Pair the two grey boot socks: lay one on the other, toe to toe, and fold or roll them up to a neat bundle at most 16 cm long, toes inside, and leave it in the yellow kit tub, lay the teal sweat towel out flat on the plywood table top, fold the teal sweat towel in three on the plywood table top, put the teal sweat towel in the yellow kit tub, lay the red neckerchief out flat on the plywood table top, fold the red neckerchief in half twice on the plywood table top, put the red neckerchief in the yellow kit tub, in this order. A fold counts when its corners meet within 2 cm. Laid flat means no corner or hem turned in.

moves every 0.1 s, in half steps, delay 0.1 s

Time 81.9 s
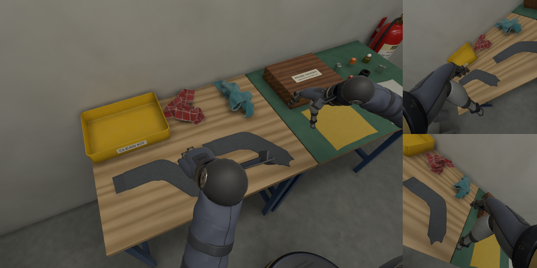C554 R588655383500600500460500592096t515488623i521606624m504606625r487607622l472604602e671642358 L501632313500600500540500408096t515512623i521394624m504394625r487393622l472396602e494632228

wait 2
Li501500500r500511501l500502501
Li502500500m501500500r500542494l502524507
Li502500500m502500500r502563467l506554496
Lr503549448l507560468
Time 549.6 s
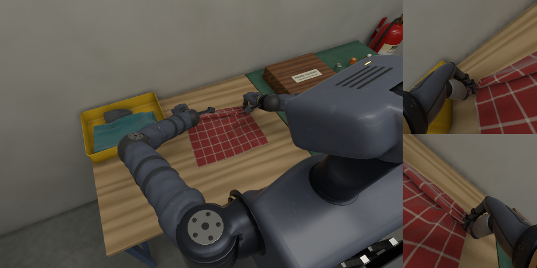C554 R554714444492598519461479590000t515533624i523545624m505544624r490543556l478542551e639645386 L477714428491598519538521410000t516462625i524450626m505454625r490457556l478458551e452635335

hold
hold
R502498500
L502500500
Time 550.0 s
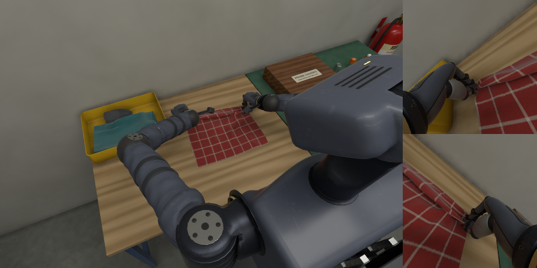C554 R553714444492598519461479590000t515533624i523545624m505544624r490543556l478542551e639645386 L477714428491598519538521410000t516462625i524450626m505454625r490457556l478458551e452635335

R502500500
R500500500 L500500500
hold
hold
R500496500504500501500 L498496500504500501500
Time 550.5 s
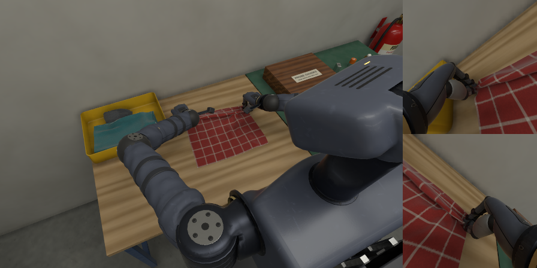C554 R553714444492598519461479590000t515533624i523545624m505544624r490543556l478542551e639645386 L477714428491598519538521410000t516462625i524450626m505454625r490457556l478458551e452635335

R500492498509500504500 L499492498509500504500
R500486498517500506500 L500486498516500508500
R500478498524500510500 L500478498524500510500
R500478502526500511500 L500476502527500509500
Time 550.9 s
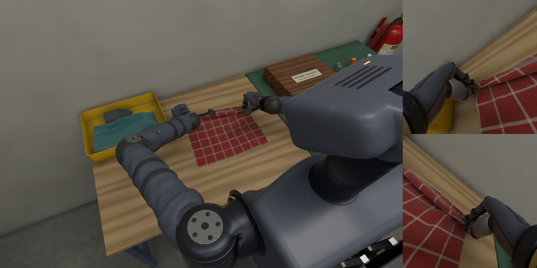C554 R553711444487594530463467587000t515533624i523545624m505544624r490543556l478542551e642647384 L477711428486594530537533413000t516462625i524450626m505454625r490457556l478458551e450637333

R496482507524500510500 L498482508525500508500
R492492516518500509500 L494492517519500507500
R490500524513500507500 L489500526513500505500e513508507
R488504530 L488506530
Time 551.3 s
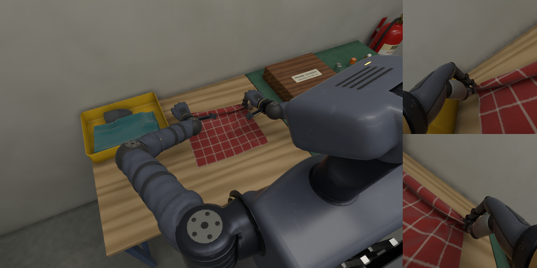C554 R552708448481588543465453581000t515533624i523545624m505544624r490543556l478542551e642651381 L475708432482588543535547419000t516462625i524450626m505454625r490457556l478458551e451640332

R488508530 L486508530
R487512528497500497500 L489510528496500499500
R487514528491500496500e470490519 L487514528491500496500
R489514526485500494500 L489516526483500494500
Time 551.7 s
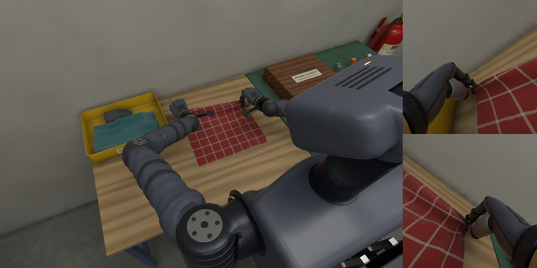C554 R549711454482589541465455582000t515533624i523545624m505544624r490543556l478542551e636652384 L472711438483590541535545418000t516462625i524450626m505454625r490457556l478458551e455641335

R490514524482500491500 L490514524479500493500
R491512518482500491500 L493510519483500494500
R495506513485500494500 L493506513487500495500
R499502506 L497502505493500496500
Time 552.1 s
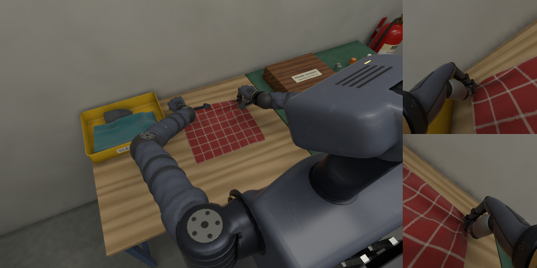C554 R547714458487595529463468587000t515533624i523545624m505544624r490543556l478542551e631648388 L471714442487595529537532413000t516462625i524450626m505454625r490457556l478458551e460639339

hold
hold
hold
R500494498504500501500 L500494498505500503500
R501486496511500505500 L501486496511500505500
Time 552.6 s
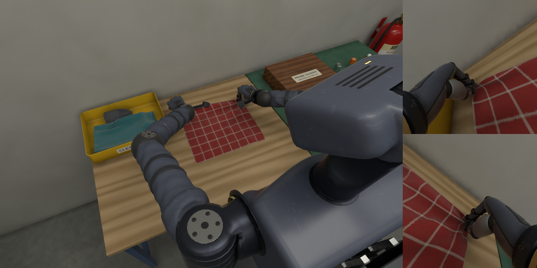C554 R547713458487595529462468587000t515533624i523545624m505544624r490543556l478542551e631648388 L471713442488595529537531413000t516462625i524450626m505454625r490457556l478458551e460639339

R504476493520500509500 L502476490519500507500e480498489
R505468489526500511500 L503468488526500511500e477498486
R508476485526500511500 L506476485526500511500e481508485
R507490481522500510500 L508490484522500510500e488520482
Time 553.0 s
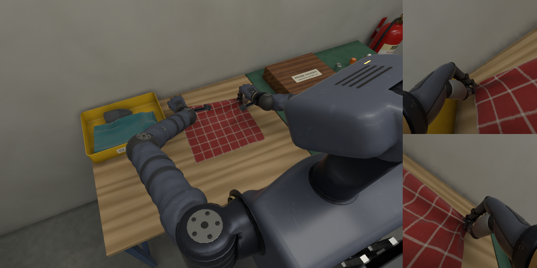C554 R548708457482588543465453581000t515533624i523545624m505544624r490543556l478542551e636652384 L471708441482589543535546419000t516462625i524450626m505454625r490457556l478458551e455639336

R507508479517500506500 L509508480517500506500e494526484
R509522480509500504500 L510522478509500504500e499522489
R509528480 L507530479
R507526481500500500500 L509528482500500500500
